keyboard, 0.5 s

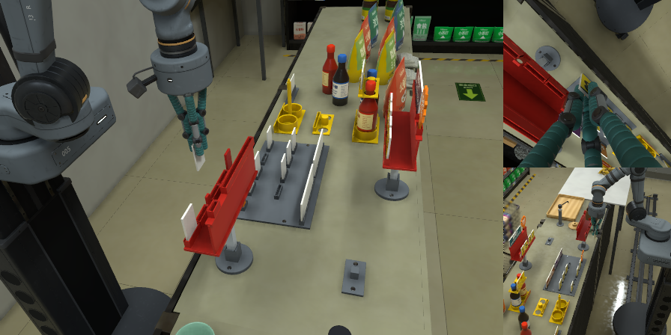R -146 434 662, 0 100 1, -96 0 29, 8. Base. Camera 649, -5 60 80, 100 9 0

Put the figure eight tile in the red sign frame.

> a8 r32 s107 x8
